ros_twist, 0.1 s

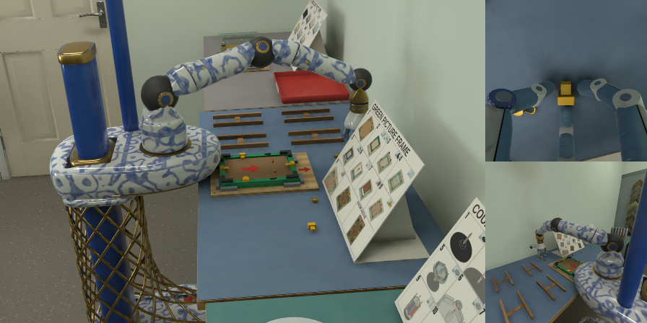R 683 68 18, 1 -1 -100, 59 -81 1, 32, tips 0 -24 147, 21 12 147, -21 12 147. Base. Camera 217 -1694 901, 4 89 -45, 100 -7 -4

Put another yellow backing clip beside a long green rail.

twist: {linear: {x: 0.000, y: 0.000, z: 0.000}, angular: {x: 0.00, y: 0.00, z: 0.00}}
gripper: {position: 0.025}
thumb: {thumb_x: 0.000, thumb_y: 0.053, thumb_z: 0.000}
index: {index_x: -0.051, index_y: -0.030, index_z: 0.001}
middle: {middle_x: 0.052, middle_y: -0.030, middle_z: -0.001}
cmd_vel: {linear: {x: 0.000, y: 0.000}, angular: {z: 0.00}}
